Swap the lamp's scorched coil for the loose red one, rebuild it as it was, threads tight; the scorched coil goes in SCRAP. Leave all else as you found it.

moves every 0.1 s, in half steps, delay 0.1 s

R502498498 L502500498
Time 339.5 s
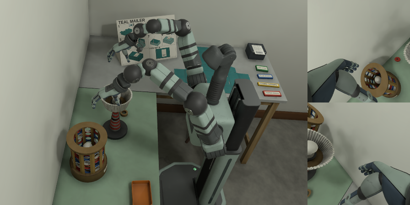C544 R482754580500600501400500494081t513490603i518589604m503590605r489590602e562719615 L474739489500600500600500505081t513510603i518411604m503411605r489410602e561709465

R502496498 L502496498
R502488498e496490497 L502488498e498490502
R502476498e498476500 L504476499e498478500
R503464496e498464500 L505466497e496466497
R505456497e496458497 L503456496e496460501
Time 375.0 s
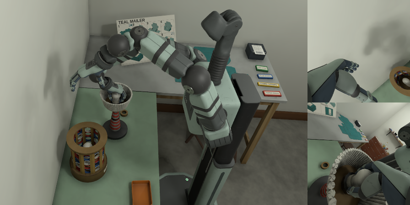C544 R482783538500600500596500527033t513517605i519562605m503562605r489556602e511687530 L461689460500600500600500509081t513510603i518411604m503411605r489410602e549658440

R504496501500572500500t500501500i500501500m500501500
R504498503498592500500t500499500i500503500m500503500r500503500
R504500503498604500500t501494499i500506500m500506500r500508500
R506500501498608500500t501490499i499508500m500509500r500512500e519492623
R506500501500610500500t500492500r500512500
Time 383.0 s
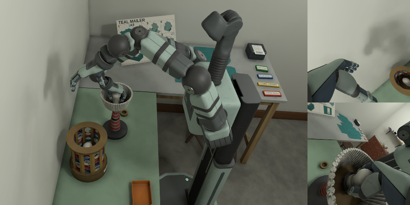C544 R483782537499600500596501528031t512517604i518562605m503561606r490555602e511687529 L461689460500600500600500509081t513510603i518411604m503411605r489410602e549658440

hold
Rt501521494i499487497
Rm501491497
Rt502522494i499486497
R504494501
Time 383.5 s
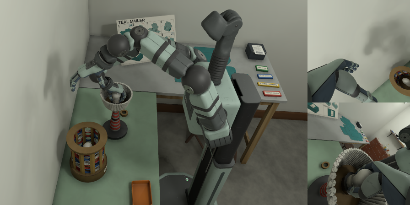C544 R483782537500600500595500530031t512518604i518562605m503561606r490555602e512687528 L461689460500600500600500509081t513510603i518411604m503411605r489410602e549658440

R504488501
R499476504500504500500
R495464507500512500500
R484456520500530500500t502523493i499485496
R474454534500552500500t502526492i499484496m501490497
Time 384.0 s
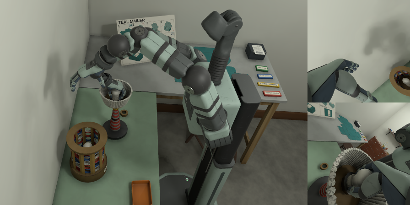C544 R481776538500600500597500524031t512518604i518562605m503561606r490555602e512684531 L461689460500600500600500509081t513510603i518411604m503411605r489410602e549658440

R463466548500572500500t503529490i499482495m501489496
R457488560500584500500t503531489i499481494m501488496
R458516566500588500500t503530489
R464538567500584500500i499481495
R473556564500580500500t503529490i499482495
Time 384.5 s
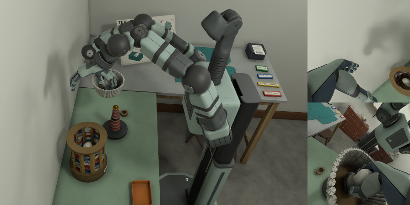C544 R470773552500600500590500456031t512518604i518562605m503561605r490555602e509687562 L461689461500600500600500509081t513510603i518411604m503411605r489410602e549658440

R477568561500578502500
R481574562500580502500t503527491i499483495m501489496
R483576560500582502500t502524493i499485496m501490497
R485578560500584500500t502523493
R486578558500584500500t502522494i499486497m501491498
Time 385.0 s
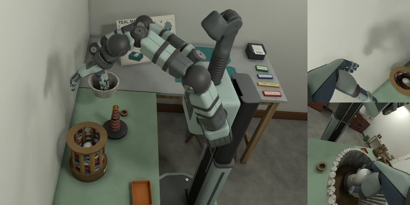C544 R464792569500600500537500407031t513518604i518562605m503561605r490555602e511702585 L461689461500600500600500509081t513510603i518411604m503411605r489410602e549658440

R486576558502584500500t502521494
R484576558502584502500t502523493m501491497
R486574554502580502500t502522494
R488570547500568502500t502523493i498485496
R492564535500550502500t502524493i498484496m500490497
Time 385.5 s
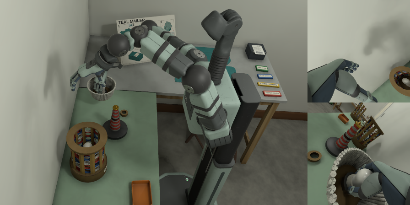C544 R459813584501600501463501407031t513518604i518562606m504561606r490555602e518716600 L461689461500600500600500509081t513510603i518411604m503411605r489410602e549658440

R494558521502532502500t502525493
R497550508502518502500t502526492i499483496m501489497
R500540500
R504528499
R503516496
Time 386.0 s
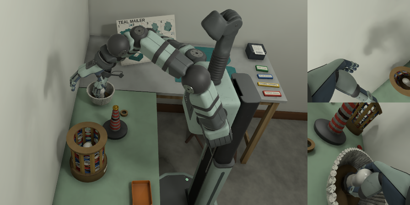C544 R457828588501600500444501417031t513518604i517562606m504561606r490555602e519728601 L461689461500600500600500509081t513510603i518411604m503411605r489410602e549658440

R502508498t501525493i500484496m500490497
hold
hold
Rt501523493i499485496
hold
Rt501522494m501491497
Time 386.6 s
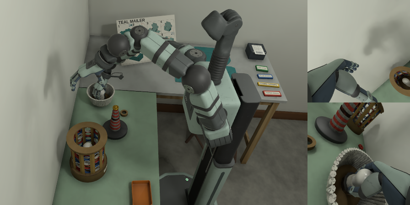C544 R457830589500600500444501417031t513518605i518562605m503561606r490555602e518731600 L461689461500600500600500509081t513510603i518411604m503411605r489410602e549658440

R503494496
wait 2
Rt501523493
hold
R502498498
R502500498t501525492i499485496m501490496
R503502496
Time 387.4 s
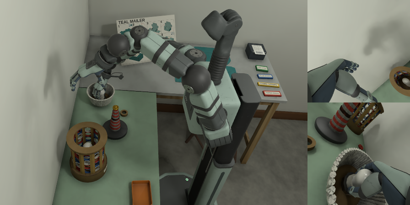C544 R457830588500600500444501417031t513517605i518562605m503561606r490555602e518731600 L461689461500600500600500509081t513510603i518411604m503411605r489410602e549658440

R503502496
R502502498t502526492i499484496
R502502498t502527491i499483496
R504504499m501489497
R503496496
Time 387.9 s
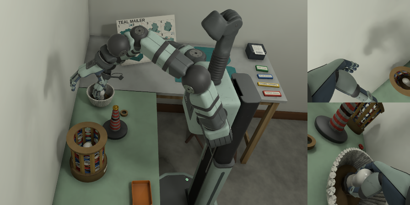C544 R457831588500600500444500417031t512518604i518562605m504561605r490555602e518732600 L461689461500600500600500509081t513510603i518411604m503411605r489410602e549658440

Rt503527491
hold
hold
hold
hold
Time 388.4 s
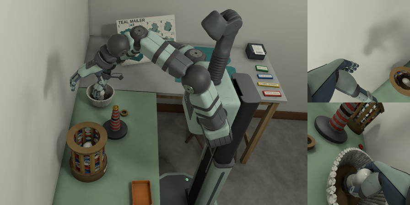C544 R457830588500600500444500417031t513518604i518562606m504561606r490555602e518732600 L461689461500600500600500509081t513510603i518411604m503411605r489410602e549658440

Rt501515496i499490498m500494498
Rt500501500i500499500m500499500
Rt500499500i500501500m500501500r500501500
hold
Ri500501500m500501500r500502500
Rt500500499i500501500m500501500r500502500
Rt500496500i500505500m501505500r500505500
Rt500492500i499508500m500508500r500511500
